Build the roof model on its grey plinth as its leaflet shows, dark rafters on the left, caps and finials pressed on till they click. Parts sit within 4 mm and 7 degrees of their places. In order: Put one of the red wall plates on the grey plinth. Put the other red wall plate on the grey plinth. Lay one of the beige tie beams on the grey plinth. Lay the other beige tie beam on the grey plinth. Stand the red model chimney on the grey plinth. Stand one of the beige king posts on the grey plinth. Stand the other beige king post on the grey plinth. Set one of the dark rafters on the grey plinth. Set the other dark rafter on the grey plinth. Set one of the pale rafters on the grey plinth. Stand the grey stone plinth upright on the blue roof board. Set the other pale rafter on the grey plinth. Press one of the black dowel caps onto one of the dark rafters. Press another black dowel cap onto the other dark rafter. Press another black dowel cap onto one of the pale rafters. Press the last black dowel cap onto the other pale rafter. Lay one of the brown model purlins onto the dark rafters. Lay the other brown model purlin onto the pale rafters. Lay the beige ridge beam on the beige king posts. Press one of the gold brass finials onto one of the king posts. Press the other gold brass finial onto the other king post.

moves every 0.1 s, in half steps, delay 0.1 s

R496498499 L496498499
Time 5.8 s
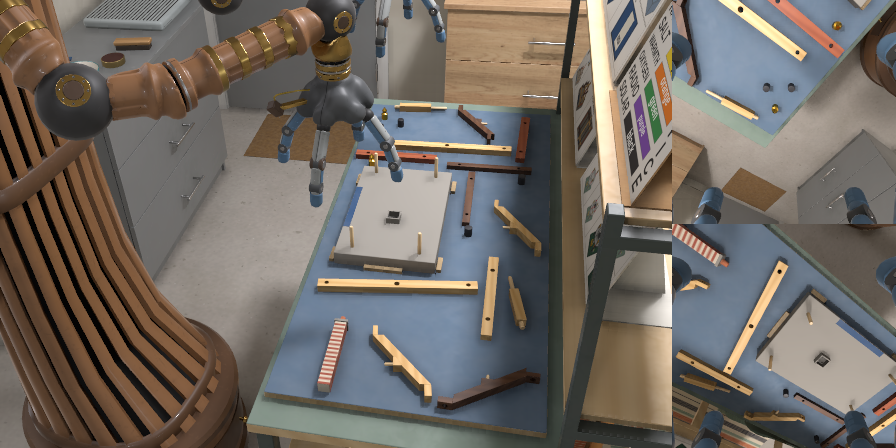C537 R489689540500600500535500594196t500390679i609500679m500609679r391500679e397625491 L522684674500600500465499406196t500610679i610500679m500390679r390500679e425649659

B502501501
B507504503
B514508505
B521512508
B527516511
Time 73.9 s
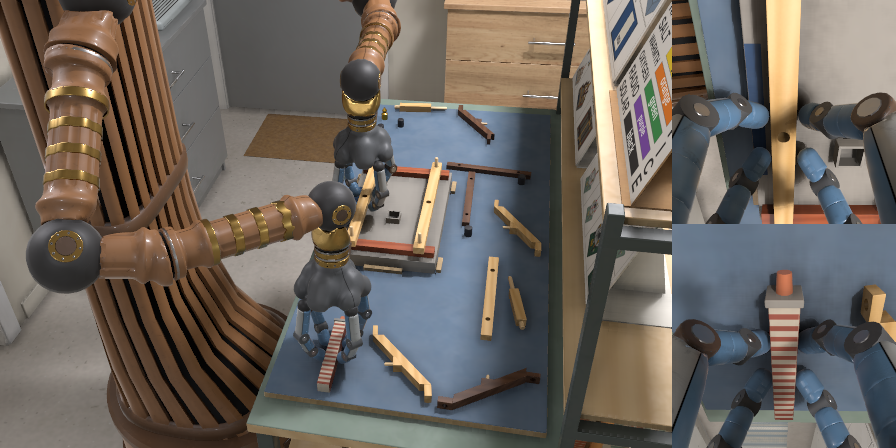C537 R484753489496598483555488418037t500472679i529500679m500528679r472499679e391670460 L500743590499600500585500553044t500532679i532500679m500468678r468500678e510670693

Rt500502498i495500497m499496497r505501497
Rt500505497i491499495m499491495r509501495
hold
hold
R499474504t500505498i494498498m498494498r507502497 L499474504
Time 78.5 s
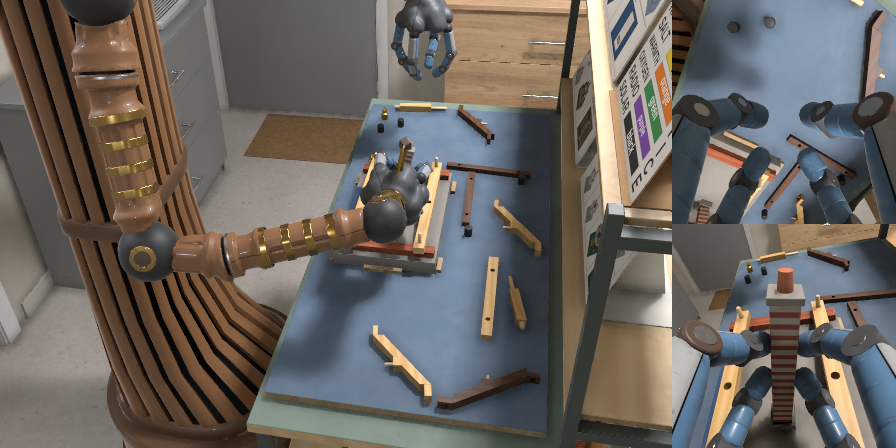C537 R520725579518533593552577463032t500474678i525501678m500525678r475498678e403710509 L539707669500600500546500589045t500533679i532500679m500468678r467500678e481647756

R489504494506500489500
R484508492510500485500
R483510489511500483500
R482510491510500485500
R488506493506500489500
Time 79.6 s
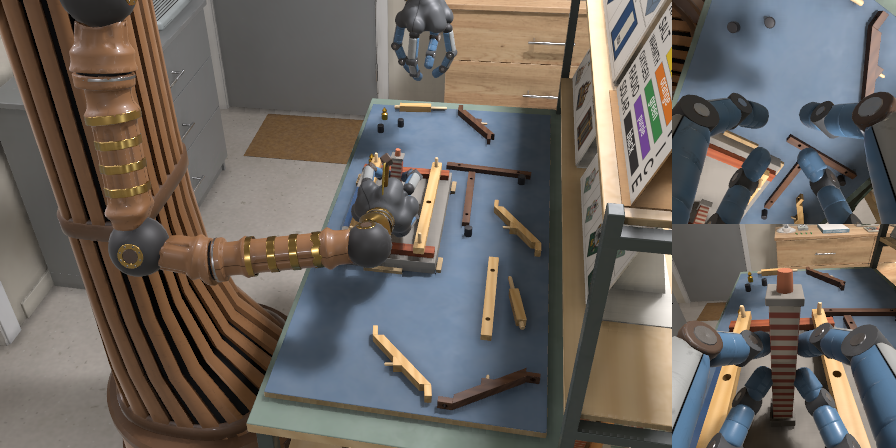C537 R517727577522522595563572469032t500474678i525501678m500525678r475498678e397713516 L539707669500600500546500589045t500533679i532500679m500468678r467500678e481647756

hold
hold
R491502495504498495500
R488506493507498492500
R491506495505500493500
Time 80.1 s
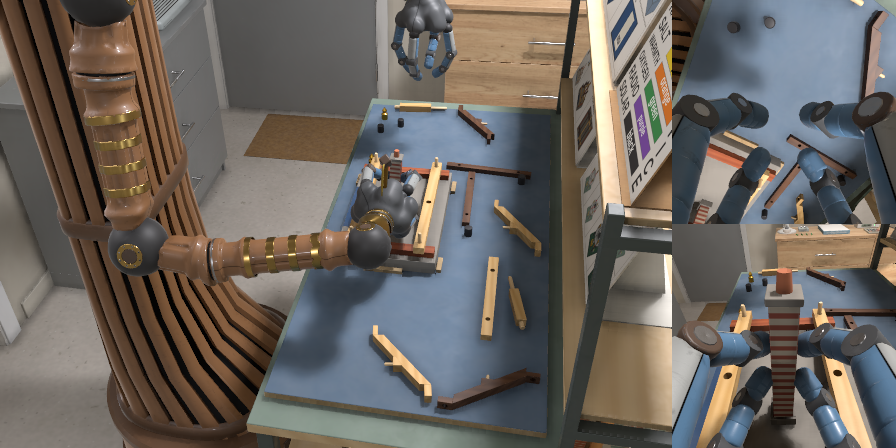C537 R516728576522520596565571471032t500474678i525501678m501525678r475499678e396713517 L539707670500600500546500589045t500533679i532500679m500468678r467500678e481647756

R494504498t500504498i495496497m496496498r506504497
Rt500501499i498499499m499498499r502502499
Rt500499500i501500500m500501500r499500500
Rt500499500i501500500m499501500r498500500
Rt500498500i502500500m499502500r497500500
Rt500497500i502499500m499503500r497501500
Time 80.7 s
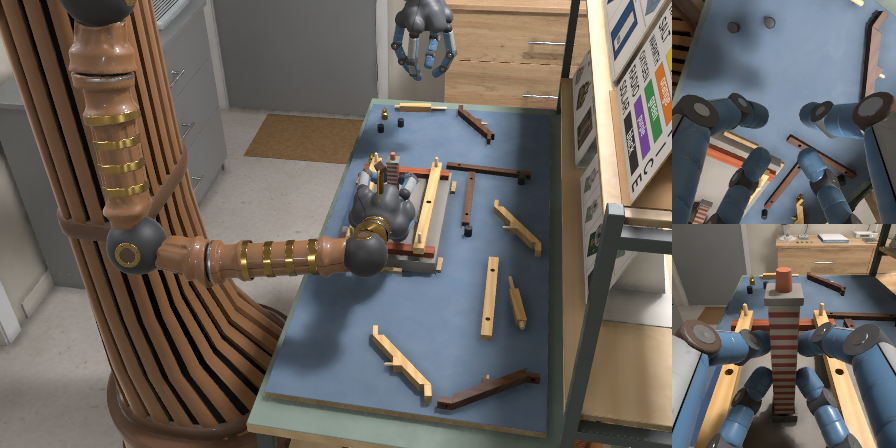C537 R515729576522518596566570472035t500472678i527501679m502527678r474498678e395713518 L539707670500600500546500589045t500533679i532500679m500468678r467500678e481647756

Rt500496500i503499500m499504500r497501500
hold
Rt500499500i503500500r497500500
Rm500502500r497500500
Rr498501500
Ri501500500
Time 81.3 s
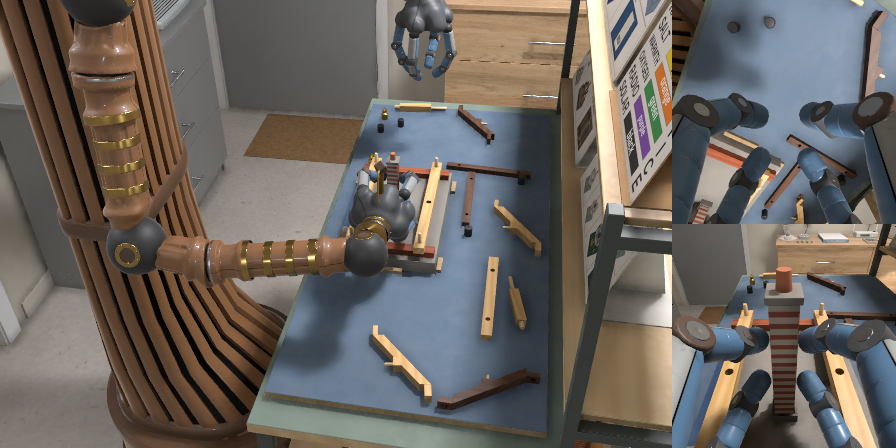C537 R515729576522518596566570472043t500468678i531500679m501531678r469499678e395713518 L539707670500600500546500589045t500533679i532500679m500468678r467500678e481647756

hold
R498498495
R492492476
R489486451498500499500t500502500i498500500m499498500r502500500
R502482422489500502500t500501500i497500499m499498499r502500499e512476440
R522482408476500502500t500507497i488500495m499489495r512500495e532462409
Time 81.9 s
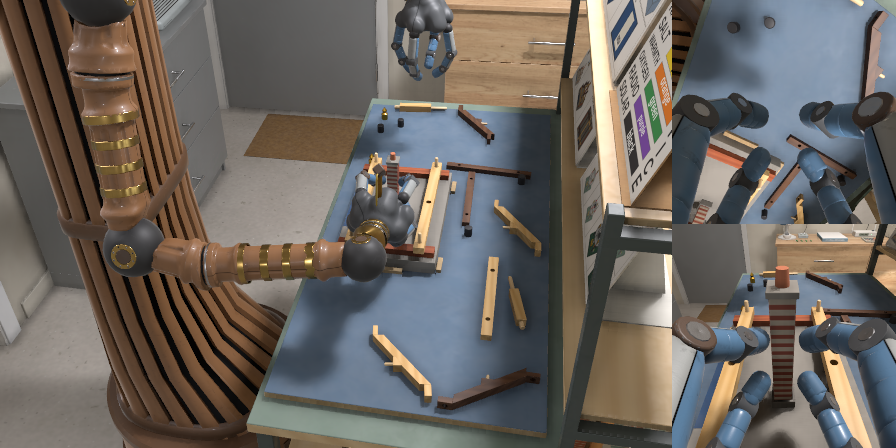C537 R515726566522522595565569469042t500470678i530500678m500531678r470500678e395711511 L539707670500600500546500589045t500533679i532500679m500468678r467500678e481647756

R544486416463498503500t500500501i500499500m500501500r500501500e550448395
R558494432454498502500t500506498i492500497m500492497r508500497e566438397
R567496442447498504500t500498502i504500503m500504503r496500503e578428401
R572500446441500504500t500503499i497500499m500497499r503500499e590418408
R573500448437498504500t500509496i488500495m500489495r512500495e603408419
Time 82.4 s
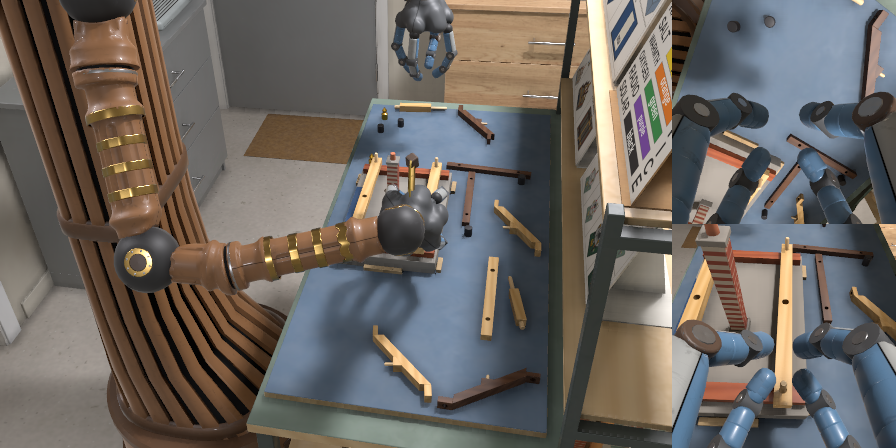C537 R531726546518561577564552444034t500473678i526500677m500526677r474500677e414693484 L539707669500600500546500589045t500533679i532500679m500468678r467500678e481647756

R572500450436496506500t500498501i503500502m500502502r497500502e612402435
R573502453436496506500i506500503e621400456
R573508455434496505500e626400477
R573512453435494508500t500498501e631402498
R574518451434494510500e635408523
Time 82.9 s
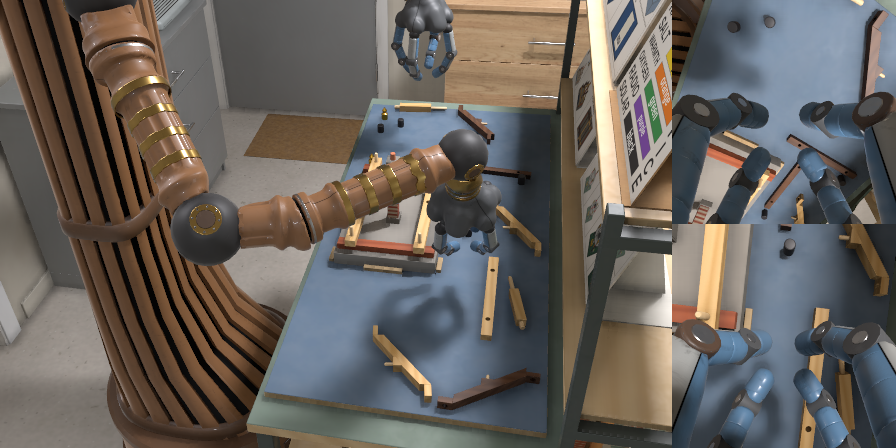C537 R551729532509595530566517427037t500471679i528500679m500528679r472500679e447666474 L539707669500600500546500589045t500533679i532500679m500468678r467500678e481647756

R577526450436494510500e630418547
R574532451443494511500e620434566
R562532455454494508500e596454568
R540526466468496505500
R520516475480498501500
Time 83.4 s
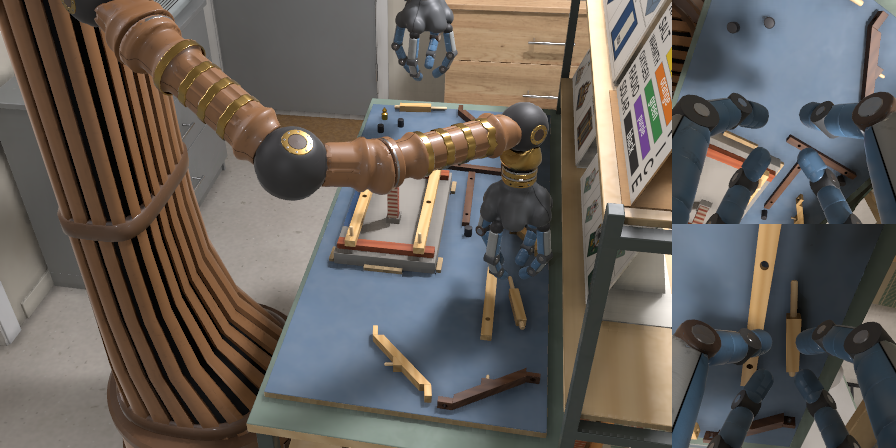C537 R570737519499599487570491429037t500471679i528500679m500528679r472500679e474651488 L539707670500600500546500589045t500533679i532500679m500468678r467500678e481647756

R503508486492500499500
hold
hold
hold
hold
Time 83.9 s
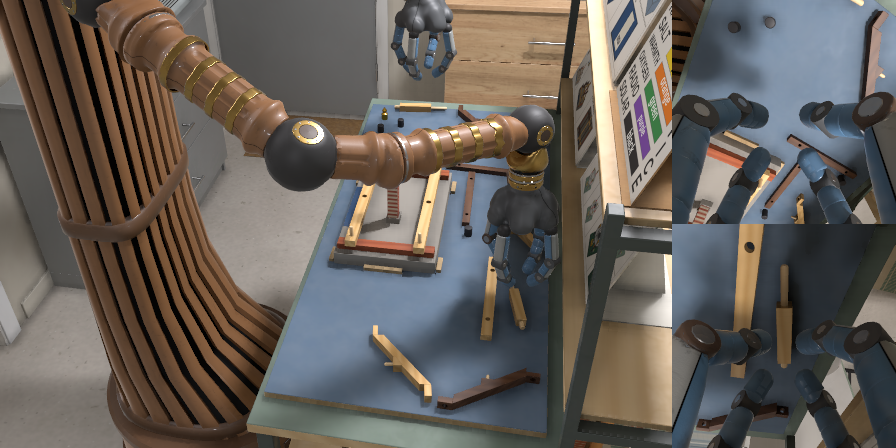C537 R571738518500599483570488430037t500471679i528500679m500528679r472500679e476650489 L539707669500600500546500589045t500533679i532500679m500468678r467500678e481647756

hold
R498500499
hold
R496500499
R496500499
hold
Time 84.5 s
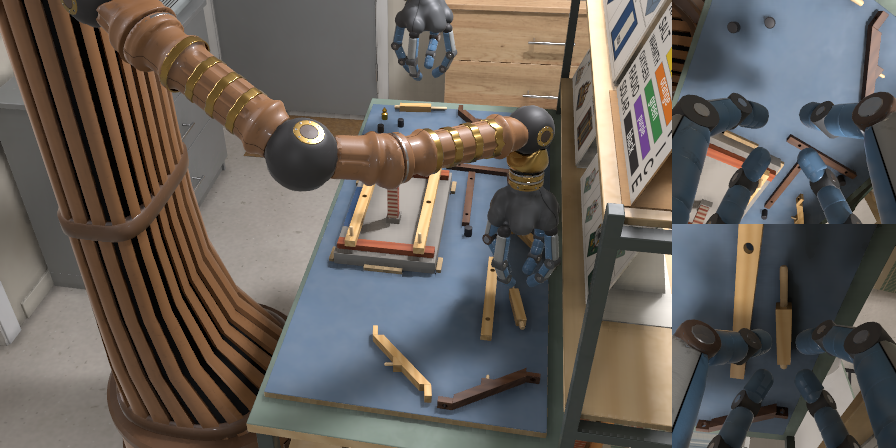C537 R571738518500599483570488430037t500471679i528500679m500528679r472500679e476651489 L539707670500600500546500589045t500533679i532500679m500468678r467500678e481647756

R498502499
R500516500
R500530500
R500542500
R501546498
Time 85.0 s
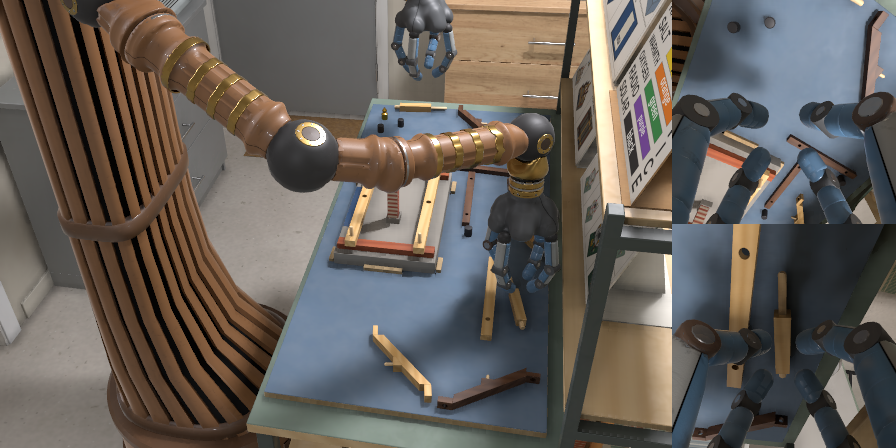C537 R571743518499599483570488430037t500471679i528500679m500528679r472500679e476652491 L539707670500600500546500589045t500533679i532500679m500468678r467500678e481647756

R499536497e507510520
R498526499
R499518497
R501516498
R503510497
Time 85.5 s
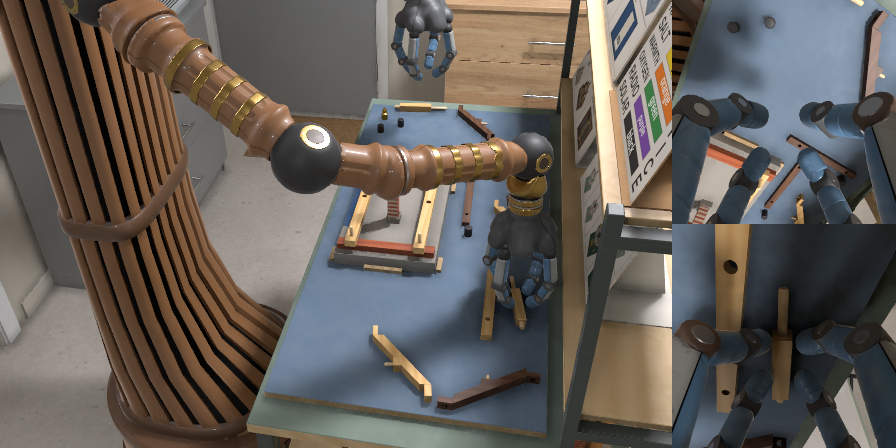C537 R572752518499599483570488430037t500471679i528500679m500528679r472500679e477656495 L539707670500600500546500589045t500533679i532500679m500468678r467500678e481647756

R503506499
R502504501
hold
hold
Rt500502501i498500501m500497500r503500500
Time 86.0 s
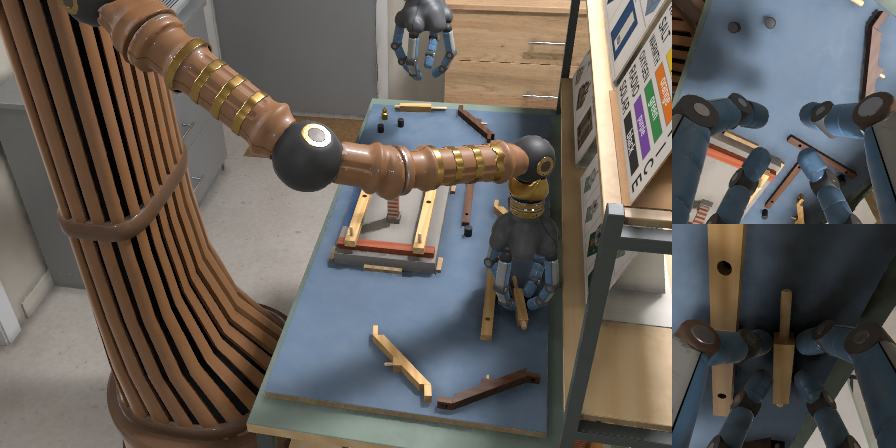C537 R573753518499599483570489430037t500472678i528500679m500528679r471500679e477656496 L539707670500600500546500589045t500533679i532500679m500468678r467500678e481647756

Rt500504500i496500500m500495500r505500500
Rt500504500i495500500m500495500r506500500
R499504497t500505500i494500500m500495500r506500500
Rt500499500i499500500m500499500r502500499
Rt500502498i495500497m500494497r506501496
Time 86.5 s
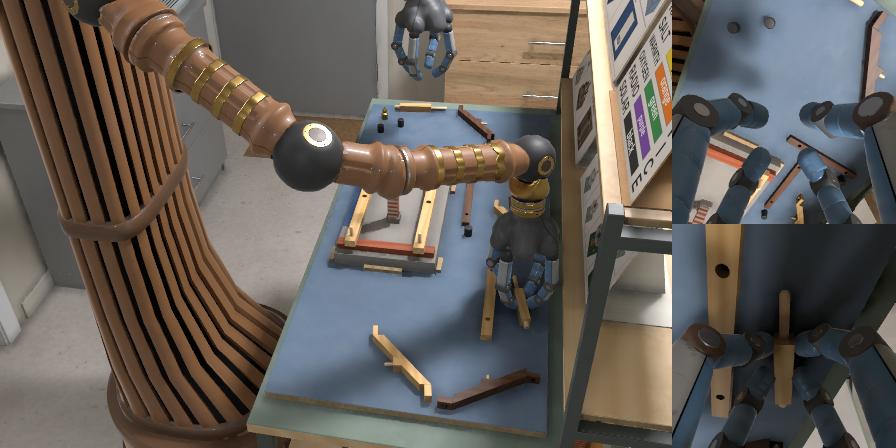C537 R573753518500599483570489430030t500475679i525500680m500524680r476499680e477656496 L539707670500600500546500589045t500533679i532500679m500468678r467500678e481647756

Rt500506496i491500494m500490494r510501494
Rt500506497i491500495m499491495
Rt500505498i494499497r507502497
Ri495497499m496494498
hold
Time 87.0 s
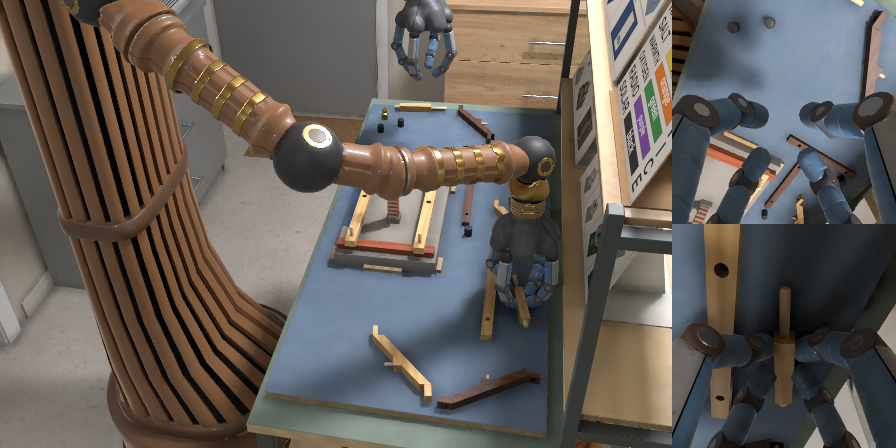C537 R573753518500599483570488430025t500477677i522502677m502521678r479498678e477656496 L539707670500600500546500589045t500533679i532500679m500468678r467500678e481647756

Ri495495498m496494497r506504497
hold
R496496499i495494498m495494497r506505498
R496476499
R494452504503500499500
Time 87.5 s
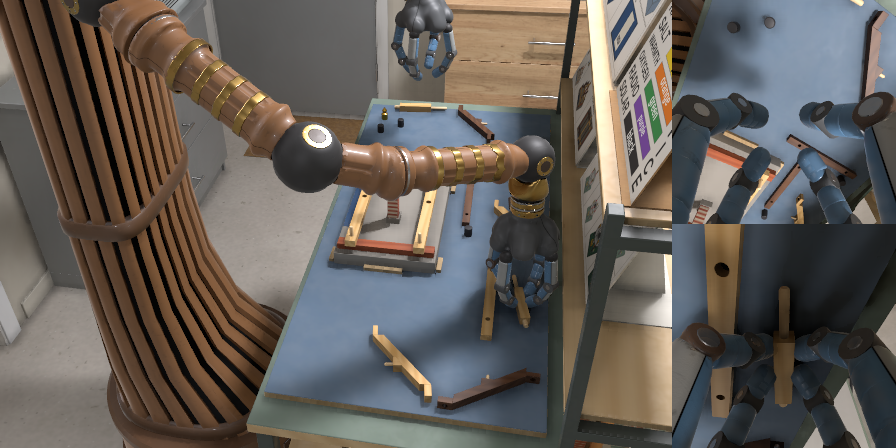C537 R573751518500599483570488430026t500476678i522502678m502521678r478498678e477656495 L539707669500600500546500589045t500533679i532500679m500468678r467500678e481647756

R480432525516502497500t500503499i498495499m495497499r503506498e484486464
R463428548532504495500r504506498e461500449
R450440565548504492500t500504498i497494498m494495497r505506497e437528446
R443456573559504492500t500505498i496494497m494494497e420554457
R445468571565504492500i495494497r506506497e414572472
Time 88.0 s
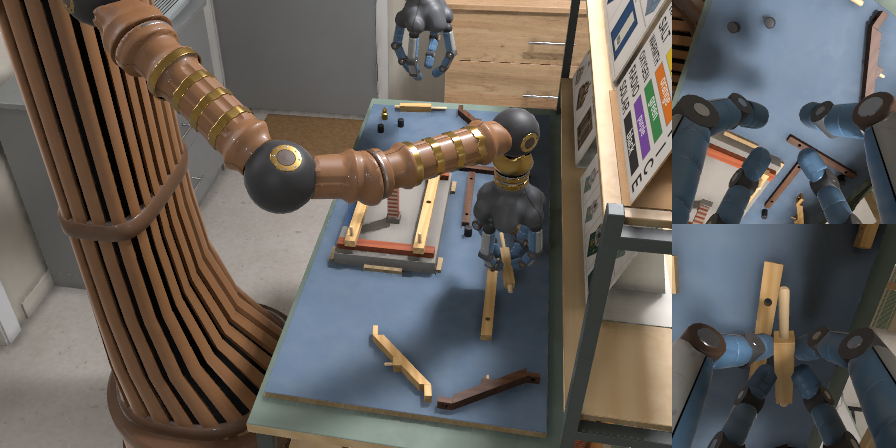C537 R563735533506599515568507427026t500477678i522502677m502522678r478498678e463660482 L539707669500600500546500589045t500533679i532500679m500468678r467500678e481647756

R448472570567506493500m494494497e414580489
R451476569567506493500e415586504
R451478567567504493500e417588522
R451480569567504493500e421590539
R450480571567504493500e425588553
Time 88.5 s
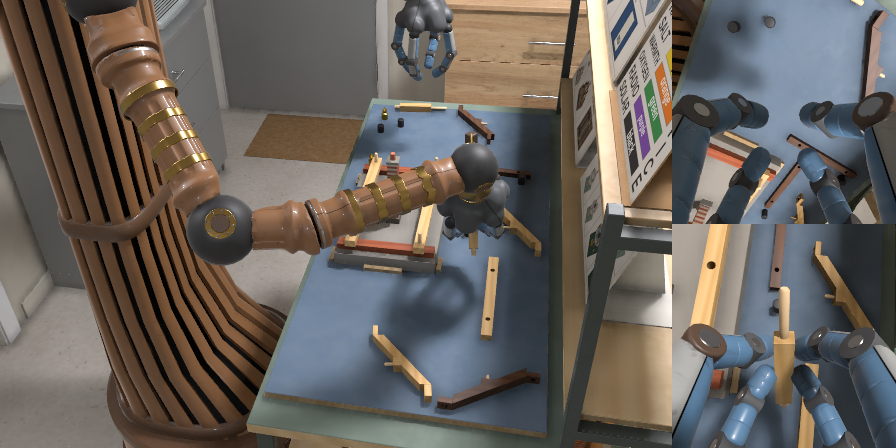C537 R551728553514573567567543439025t500477678i522502677m502522678r478498678e439683483 L539707669500600500546500589045t500533679i532500679m500468678r467500678e481647756

R449480575566502495500e430588566
R447480578566502495500e436584581
R448482583562502495500e442576587
R449486579553500496500
R460500562537498499500
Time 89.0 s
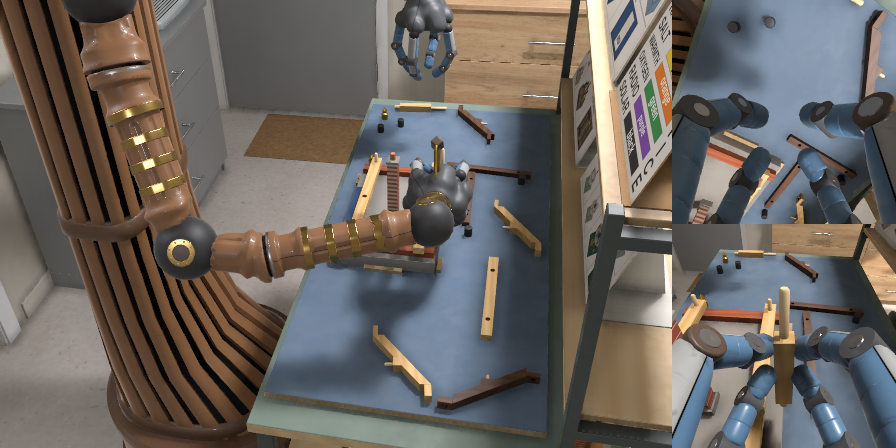C537 R537721575518526595568566469025t500477678i522502677m502522678r478498678e420704504 L539707669500600500546500589045t500533679i532500679m500468678r467500678e481647756

R475510538520498499500
R487510517t501504498i497494499m494495498r505506498
R495504502504500501500t501503498i498495499m495496498r503505498
hold
R496498499500498500500
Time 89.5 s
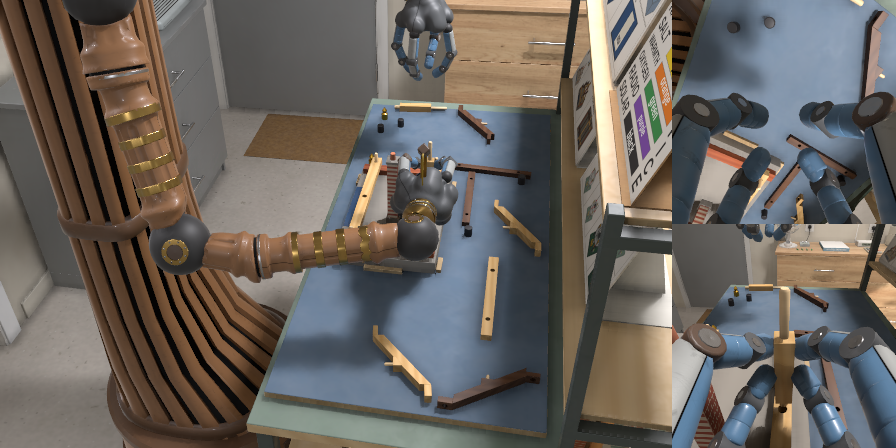C537 R535722580518517597568569476026t500477678i522502677m502522678r478498678e417708510 L539707669500600500546500589045t500533679i532500679m500468678r467500678e481647756

hold
hold
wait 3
R499496497
hold
R496498499
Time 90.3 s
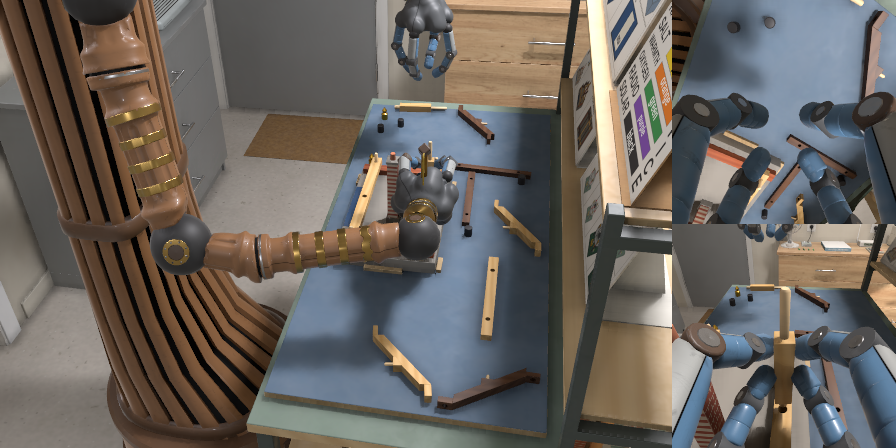C537 R535722580517517597569569476026t500477678i522502677m501522678r478498678e418707510 L539707670500600500546500589045t500533679i532500679m500468678r467500678e481647756

hold
hold
R496502499500502500500
R496506499500504500500
R496506499
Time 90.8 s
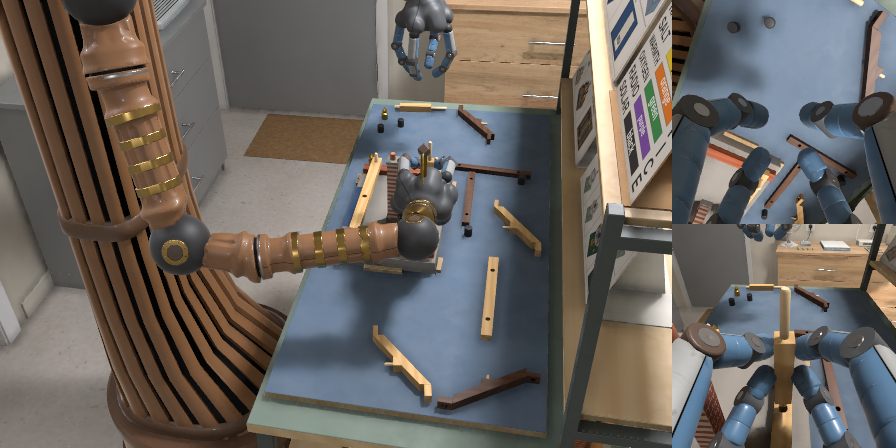C537 R534723580518517597568569475026t500477678i522502677m501522678r478498678e417708511 L539707670500600500546500589045t500533679i532500679m500468678r467500678e481647756

R496506500500502500500
R496506500
R498506499
R499506497
R497506497
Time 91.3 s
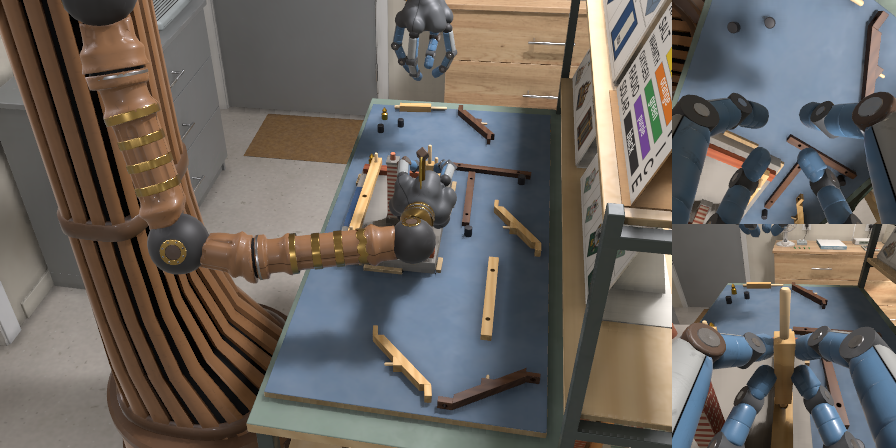C537 R534725580519517597568569474026t500477677i522502677m501522678r478498678e416709512 L539707670500600500546500589045t500533679i532500679m500468678r467500678e481647756

R496506499
R496506499
R496504499
hold
hold
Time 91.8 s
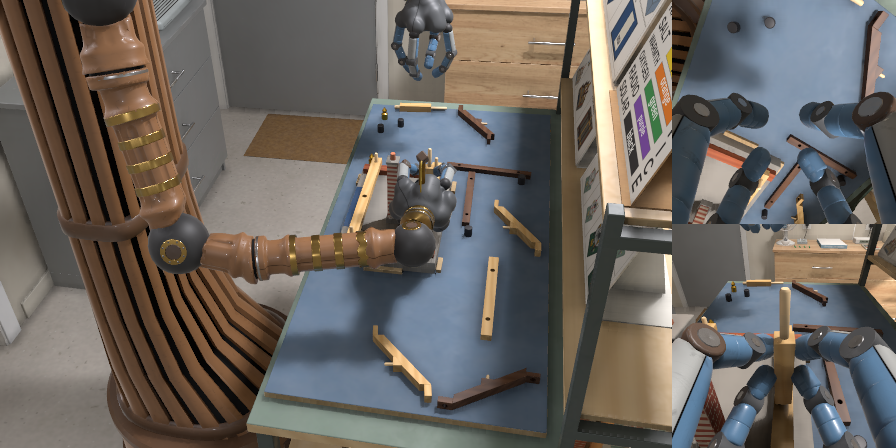C537 R534726580519517597568569474026t500477677i522502677m501522678r478498678e416709512 L539707670500600500546500589045t500533679i532500679m500468678r467500678e481647756

R498504499
R498508499
R498508499
R496506499t500502499i497496499m496497498r503504499
Rt500501500i499499500m499499500r501501500
Rt500499500i501500500m500501500r499500500
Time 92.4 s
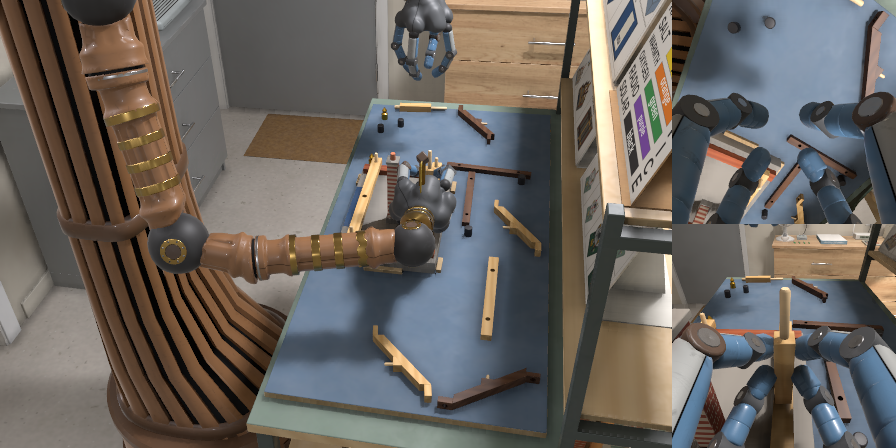C537 R534728580520519596567569473026t500477678i522502677m502522678r478498678e416709512 L539707670500600500546500589045t500533679i532500679m500468678r467500678e481647756

Rt500499500i502500500m500501500r499500500
Rt500498500i502499500m499502500r498501500
Rt500498500i502499500m499502500r498501500
Rt500498500i502499500m499502500r498501500
hold
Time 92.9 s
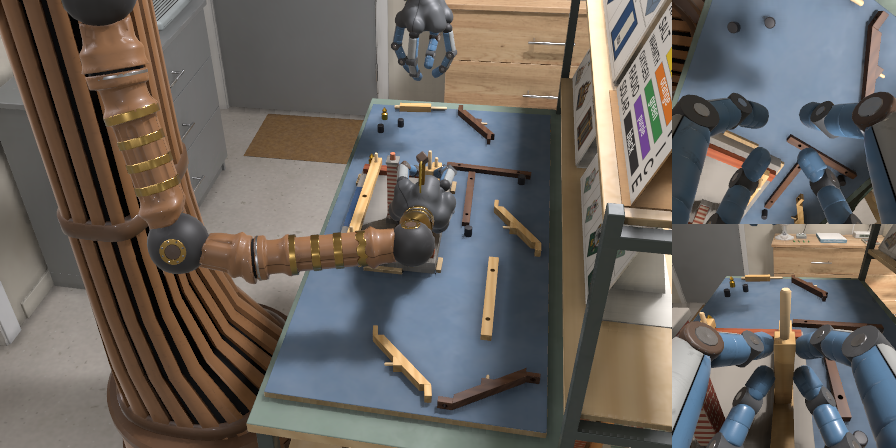C537 R534728580520519596567569473031t500474678i525502678m502525678r475498678e416709512 L539707670500600500546500589045t500533679i532500679m500468678r467500678e481647756

hold
hold
R493492474503500499500 L498504506500486500500t500497500i498500500m500502500r502500500
R486482446499500497500e493492474 L500510513499470502500t500498499i497500499m500502499r503500499
R476470416485496488500i501500500m500502500r498500500e485484454 L499514519501456503500t500492496i488500495m500511495r512500495e487518501
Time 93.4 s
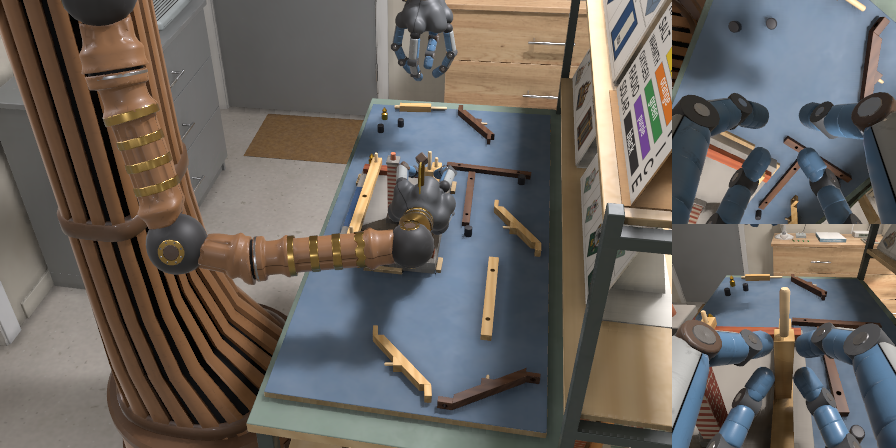C537 R533726575520520596568568471033t500473678i526501678m501525678r475499678e414709510 L539708671499600500536501593042t500531679i531500678m500469678r469500678e480649756

R464464401470490478500t500499500i502499500m499503500r498501500e482476440 L499516521501444503500t500498500i498500500m500502500r502500500e485522499
R461464404458486469500t500499501i502499501r497501501e484468430 L500516523502436501500t500495498i493500497m500507497r507500497e488506504
R461468415451480467500t500498501m499502501 L502516524502434501500t500490496i486500493m500514493r514500493e492490510
R464472425447474465500 L500516523503434503500t500501501i501500501m500498501r499500501e492502504
R466474432446470467500 L500516522503432503500t500497500i495500499m500504499r505500499e489524494
